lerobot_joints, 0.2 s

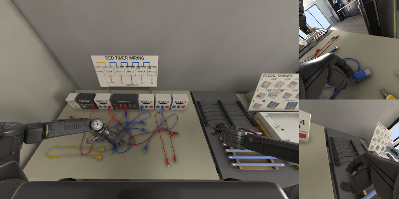R joints 78 87 -124 131 12 -65 124, 359 -380 133, 10 10 -99, 71 -71 0, 27, tips 13 19 104, 17 59 105, 3 59 105, -11 59 102, -23 62 91. L joints 59 58 -110 97 114 -42 -87, 313 221 17, -13 4 -99, 25 97 1, 8, tips 12 -29 105, 18 -50 105, 3 -49 105, -11 -50 103, -23 -52 92. Torso joints 839. Base. Head 0 50. Camera 130 0 704, 64 0 -77, 0 -100 0
{"right_j1.pos": 78.4, "right_j2.pos": 87.5, "right_j3.pos": -124.2, "right_j4.pos": 131.4, "right_j5.pos": 12.4, "right_j6.pos": -64.6, "right_j7.pos": 123.5, "right_grip.pos": 34, "right_thumb_x.pos": 12.7, "right_thumb_y.pos": 19.4, "right_thumb_z.pos": 104.2, "right_index_x.pos": 17.5, "right_index_y.pos": 59.3, "right_index_z.pos": 105.5, "right_middle_x.pos": 3.2, "right_middle_y.pos": 59.5, "right_middle_z.pos": 105.1, "right_ring_x.pos": -10.7, "right_ring_y.pos": 59.5, "right_ring_z.pos": 102.3, "right_little_x.pos": -22.7, "right_little_y.pos": 61.5, "right_little_z.pos": 91.4, "left_j1.pos": 59.0, "left_j2.pos": 58.0, "left_j3.pos": -109.7, "left_j4.pos": 97.0, "left_j5.pos": 114.2, "left_j6.pos": -42.2, "left_j7.pos": -87.1, "left_grip.pos": 10, "left_thumb_x.pos": 12.1, "left_thumb_y.pos": -28.9, "left_thumb_z.pos": 104.7, "left_index_x.pos": 17.8, "left_index_y.pos": -49.5, "left_index_z.pos": 105.4, "left_middle_x.pos": 3.3, "left_middle_y.pos": -49.4, "left_middle_z.pos": 105.3, "left_ring_x.pos": -11.0, "left_ring_y.pos": -50.2, "left_ring_z.pos": 102.5, "left_little_x.pos": -23.5, "left_little_y.pos": -52.0, "left_little_z.pos": 92.0, "t1.pos": 838.9, "forward.pos": 0.0, "left.pos": 0.0, "turn_left.pos": 0.0, "pan.pos": 0.1, "tilt.pos": 50.3}

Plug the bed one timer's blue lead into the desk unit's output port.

{"right_j1.pos": 78.3, "right_j2.pos": 87.3, "right_j3.pos": -124.3, "right_j4.pos": 131.3, "right_j5.pos": 12.3, "right_j6.pos": -64.6, "right_j7.pos": 123.7, "right_grip.pos": 34, "right_thumb_x.pos": 12.7, "right_thumb_y.pos": 19.5, "right_thumb_z.pos": 104.2, "right_index_x.pos": 17.4, "right_index_y.pos": 60.1, "right_index_z.pos": 105.7, "right_middle_x.pos": 3.2, "right_middle_y.pos": 59.6, "right_middle_z.pos": 104.8, "right_ring_x.pos": -10.7, "right_ring_y.pos": 59.2, "right_ring_z.pos": 102.0, "right_little_x.pos": -22.7, "right_little_y.pos": 60.7, "right_little_z.pos": 91.7, "left_j1.pos": 57.1, "left_j2.pos": 64.7, "left_j3.pos": -112.6, "left_j4.pos": 104.2, "left_j5.pos": 112.9, "left_j6.pos": -30.6, "left_j7.pos": -79.7, "left_grip.pos": 10, "left_thumb_x.pos": 13.1, "left_thumb_y.pos": -28.9, "left_thumb_z.pos": 103.7, "left_index_x.pos": 18.0, "left_index_y.pos": -49.8, "left_index_z.pos": 105.8, "left_middle_x.pos": 3.3, "left_middle_y.pos": -49.5, "left_middle_z.pos": 105.4, "left_ring_x.pos": -10.9, "left_ring_y.pos": -50.3, "left_ring_z.pos": 102.5, "left_little_x.pos": -23.3, "left_little_y.pos": -51.7, "left_little_z.pos": 92.2, "t1.pos": 839.9, "forward.pos": 0.0, "left.pos": 0.0, "turn_left.pos": 0.0, "pan.pos": 0.0, "tilt.pos": 50.3}
